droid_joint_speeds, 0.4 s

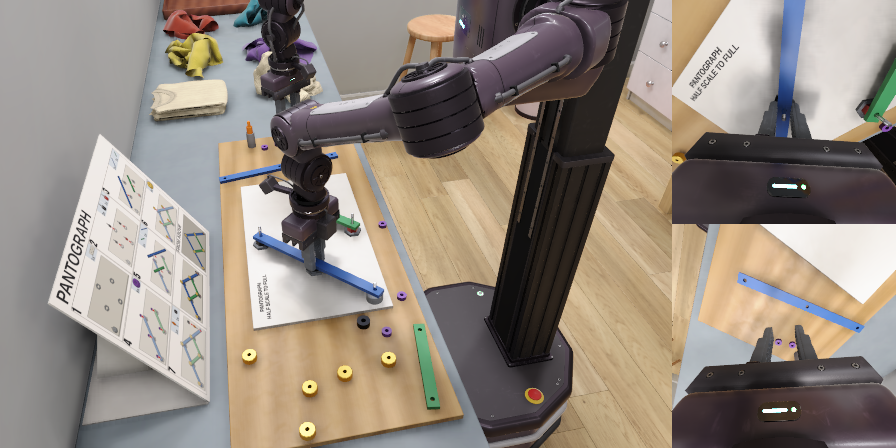R joints 108 50 -126 106 -65 5 17, 459 -257 905, 0 0 -100, 80 59 0, 31. L joints 88 34 -114 95 -65 -4 105, 466 156 827, 0 0 -100, -71 -70 0, 18. Torso joints 754. Base. Camera 540 924 1541, -12 -77 -63, -98 18 -3

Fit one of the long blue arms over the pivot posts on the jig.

[0.00, 0.00, 0.00, 0.00, 0.00, 0.00, 0.00, 0.72, 0.00, 0.00, 0.00, 0.01, -0.01, 0.00, 0.01, 0.73, 0.000, 0.000, 0.000, 0.000]
